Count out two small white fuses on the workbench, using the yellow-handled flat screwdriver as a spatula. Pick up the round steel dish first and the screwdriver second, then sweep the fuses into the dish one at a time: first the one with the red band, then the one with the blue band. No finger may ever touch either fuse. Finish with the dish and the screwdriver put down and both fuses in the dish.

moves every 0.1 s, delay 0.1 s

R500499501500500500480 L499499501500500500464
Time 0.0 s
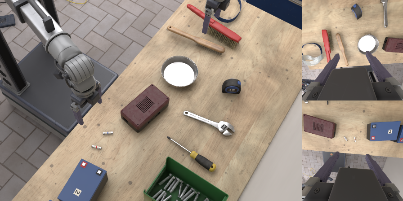C562 R457770382500600500443500418080e442708403 L561770472500600500442500418080e540708486

R504499499499500499500 L498499500500501499500
R512499496498500498500 L495499498499503497500
R525498492496500495500 L490498494497507493500
R539498487495501492500 L484497491496511489500
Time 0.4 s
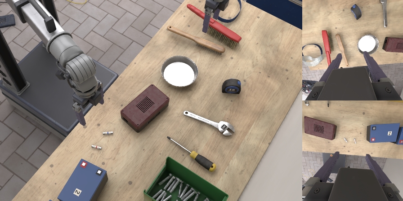C562 R462770381503600497443499418071e444708402 L559770471503600499439501420057e537708486

R554496483492501489500 L477495486494515485500
R565494479490501487500 L470492481492518483500
R572492479489501486500 L465489477490520481500
R575489479489501485500 L462485474489521481500
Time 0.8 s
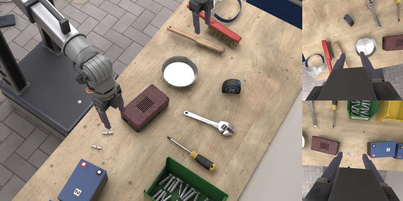C562 R485769374518597487441500419060e457708401 L549768464523596487424509435044e516708488

R574487480489502485500 L458482474488521481500
R574484481489502485500 L455478474487521482500
R574482483489501485500 L454478476487520484500
R574480485488501485500 L456478479488518487500
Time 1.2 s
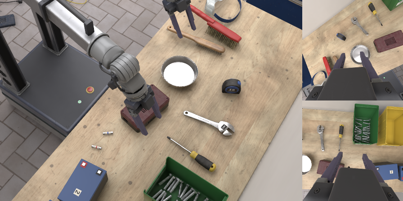C562 R513764367535590473440500420060e473708401 L533761453538585465413521455044e492708494

R574477487488501485500 L464481484490514490500
R573475489488501485500 L475486490493509493500
R568475490488501486500 L486491494495505496500
R561476493490501487500
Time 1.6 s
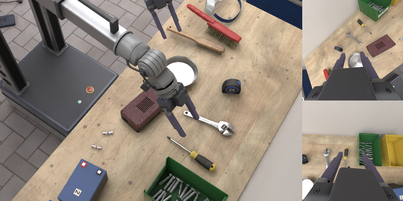C562 R541756363551577461439500421060e489708404 L523756448541577451410526465044e480708498

R547479496492501490500 L498498500
R533484498494501492500
R517489499
R507494500498500498500
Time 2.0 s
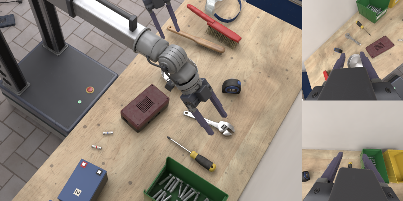C562 R555750362558567454438500422060e498708406 L522756448541576450410526466044e480708498

hold
L500499501500500500500
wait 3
R498498501
L499499501
